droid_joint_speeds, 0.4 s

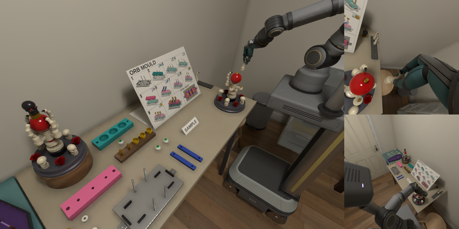R joints 32 -26 67 130 -15 53 85, 345 137 1043, 1 0 -100, 74 -67 0, 1, tips 13 29 104, 14 47 105, 5 38 53. Torso joints 579. Base. Camera 83 1041 1400, 49 -59 -64, -77 -64 0

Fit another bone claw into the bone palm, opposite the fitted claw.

[0.49, 0.09, 0.69, -0.27, 0.08, 0.57, 0.83, 1.00, 0.000, 0.000, 0.000, 0.000, 0.000, 0.000, 0.000, 0.000, 0.000, -0.001, 0.000, 0.000, 0.000]
